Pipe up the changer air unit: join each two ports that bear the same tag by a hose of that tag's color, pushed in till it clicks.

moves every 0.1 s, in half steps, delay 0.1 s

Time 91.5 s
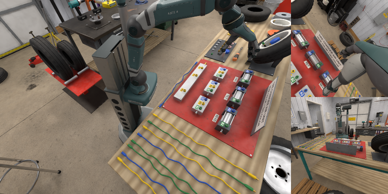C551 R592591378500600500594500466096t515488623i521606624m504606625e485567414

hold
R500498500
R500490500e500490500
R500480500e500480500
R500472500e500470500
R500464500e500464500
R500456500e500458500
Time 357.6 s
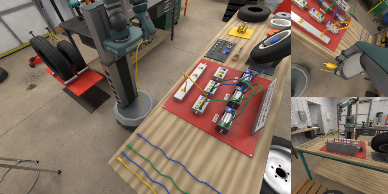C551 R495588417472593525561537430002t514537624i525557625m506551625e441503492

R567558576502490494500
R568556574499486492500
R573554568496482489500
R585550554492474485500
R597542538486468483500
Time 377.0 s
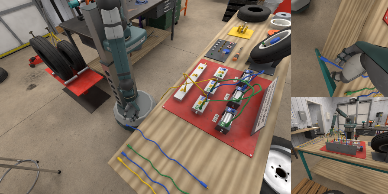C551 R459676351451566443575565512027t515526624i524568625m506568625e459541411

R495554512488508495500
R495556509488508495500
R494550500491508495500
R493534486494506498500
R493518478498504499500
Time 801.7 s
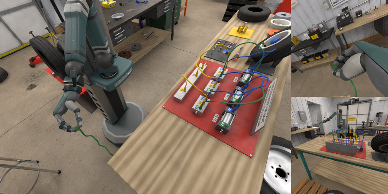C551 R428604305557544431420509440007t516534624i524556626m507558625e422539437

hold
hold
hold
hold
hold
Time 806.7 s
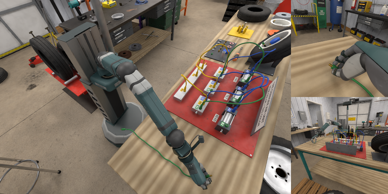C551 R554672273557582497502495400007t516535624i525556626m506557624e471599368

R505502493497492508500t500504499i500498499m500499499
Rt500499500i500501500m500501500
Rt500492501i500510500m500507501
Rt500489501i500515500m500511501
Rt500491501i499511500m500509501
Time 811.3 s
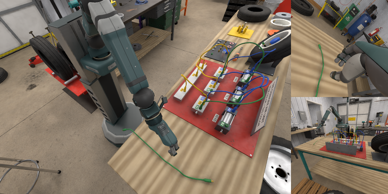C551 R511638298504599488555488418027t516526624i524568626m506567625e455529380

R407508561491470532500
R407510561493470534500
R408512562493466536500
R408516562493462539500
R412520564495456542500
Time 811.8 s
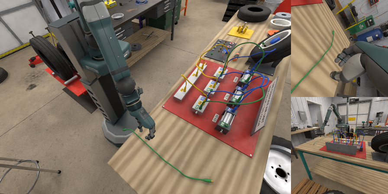C551 R486641314480595477578501437027t516526624i524568626m506567625e447519388

R419522563498454542500
R431526558501450543500
R440528552500448541500
R447530551503446538500
R450532552504446537500
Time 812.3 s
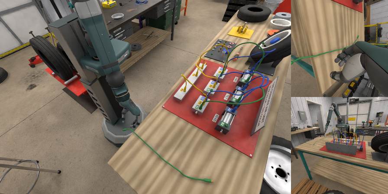C551 R465646330460582460591532474027t516526624i524568626m506567625e442514393

R451540550505446536500
R451554547504448531500
R462570535503460524500
R476580522499474514500
R488582511500488506500
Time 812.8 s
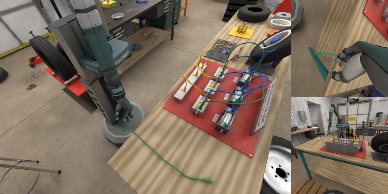C551 R453659342460571443580558515027t516526624i524568626m506567625e443518387

R496574504499496501500
R499556501
R500538500
R503520500499500499500
hold
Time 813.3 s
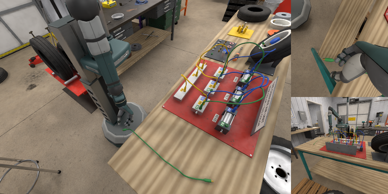C551 R452676343461570440578560519027t516526624i524568626m506567625e448532373

hold
hold
hold
R500500500
R500506503499494501500
R501516507496484504500
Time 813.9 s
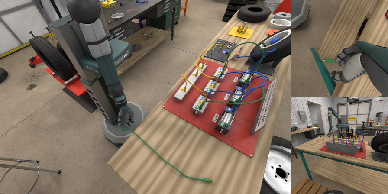C551 R452677343462569439578560519027t516526624i524568626m506567625e449533373

R502530514492474510500
R503542519490464512500
R504542513490464512500
R504536502490472509500
R505526490494484505500
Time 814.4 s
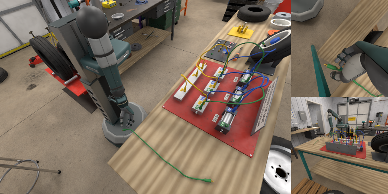C551 R453685345474561426565568533027t516526624i524568626m506567625e453542367

R504516483
R502510482500500500500
R502506485500502500500
R502502490
hold
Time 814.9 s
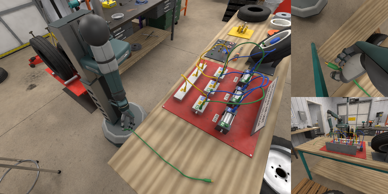C551 R454689341476560423563570534027t516526624i524568626m506567625e454547365

Rt500505500i500494500m500496500
hold
Rt499505500i500494500m500495500
Rt499504500i500494500m500495500
Rt500504500i500494500m500496500
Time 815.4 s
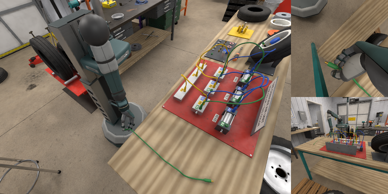C551 R454689341476560424563570534016t515531624i524562626m506563625e454547365

Rt500504500i500494500m500495500
Rt500504500i500494499m500495500
Rt500499500i500499499m501495500
Rm500495500
Rm500495500
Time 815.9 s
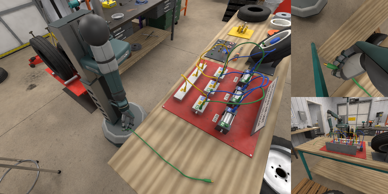C551 R454688341476560424563570534009t515532625i524557626m506556625e454547365

Rm500495500
Rm500495500
Rm500494499
Rt500506499i499499500m500498499
Rt501511497i499497499m500497497
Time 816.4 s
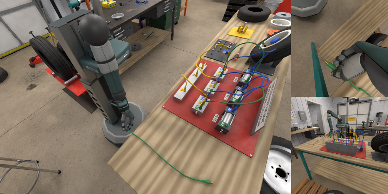C551 R454688341476560424563570534008t515530625i524557625m507550626e454547365

hold
Rt501511497i499496499m499496498
Rt501512497i499495499m499494498
Rt501513496i499494498m499494497
hold
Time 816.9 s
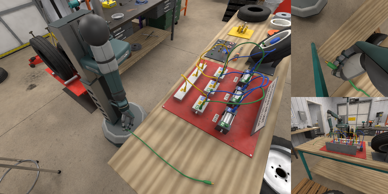C551 R454688341476560424563570534006t515533624i524557625m507551626e454547365

Rm499494497
hold
hold
Rt501511497i499496499m500496498
Rt501504499i500502500m500504500
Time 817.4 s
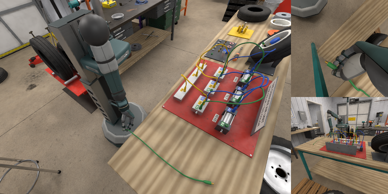C551 R454688341476560424563570534005t515533624i524556625m506551625e454547365

Rt500496500i500509500m500513500
Rt500493500i500511500m500516500
Rt500491500i500510500m500513500
Rt500495500i500505500
Ri500501500m500502500
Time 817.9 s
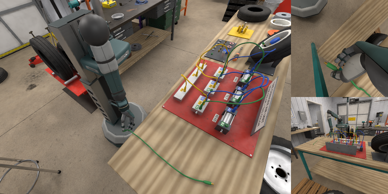C551 R454688341476560424563570534026t515527624i524568625m506567625e454547365

hold
hold
hold
R500496503
R501490510
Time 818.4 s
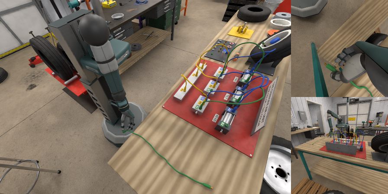C551 R454688341476560424563570534027t515526624i524568625m506568626e454547365

R502482517500498500500
R505476523500496500500
R505472526500494500500
R503472524
R502478520500496500500
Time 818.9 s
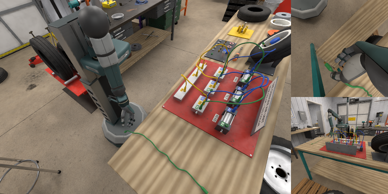C551 R455683346478560423562570536027t515526624i524568625m506568626e454542368

R502486514
R501492507
R500496503
hold
R500500500
hold
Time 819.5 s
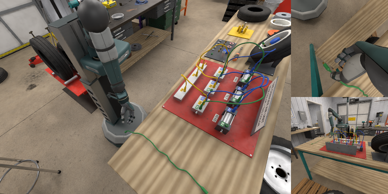C551 R455680349479560422561570537027t515526624i524568625m506568626e455539371

R501504499497504497500
R502510496495512491500
R500518492492522483500
R502526487488530475500
R503530486486534470500
R503530486486536467500
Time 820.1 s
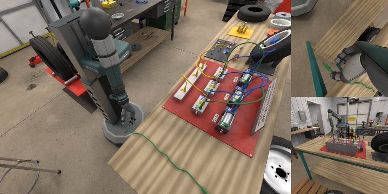C551 R455683347475558423573564524027t515526624i524568625m506568626e456545367

R501528483487532468500
R500522479491526476500
R498516474495516486500
R498510474497508494500
R497506479499504499500
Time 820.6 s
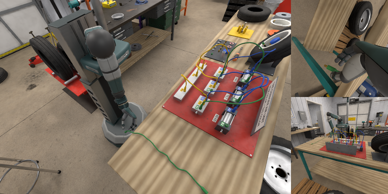C551 R455690342468558425589545497027t515526624i524568625m506568626e456558361

R496502484
R498502491500502500500
R499500496
Rt500505500i500495500m500495500
hold
